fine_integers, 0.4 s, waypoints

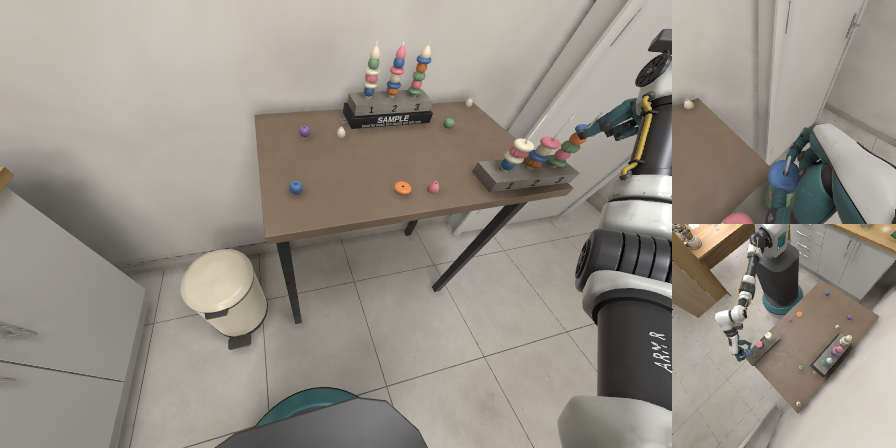R 571 -725 127, 43 19 -88, 40 -92 0, 21, tips 17 21 107, 17 71 107, 6 45 63, -10 43 56, -22 42 51. Base. Head -14 37. Camera 206 -27 409, 59 -19 -79, -24 -97 6
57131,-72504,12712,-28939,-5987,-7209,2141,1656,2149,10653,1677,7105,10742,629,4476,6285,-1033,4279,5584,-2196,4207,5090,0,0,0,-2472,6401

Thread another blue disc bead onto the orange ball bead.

57141,-72497,12751,-28920,-6109,-7195,2646,1557,1743,10662,1662,7586,10768,629,4478,6276,-933,4179,5584,-2196,4107,5090,-42,-2,6,-2472,6401
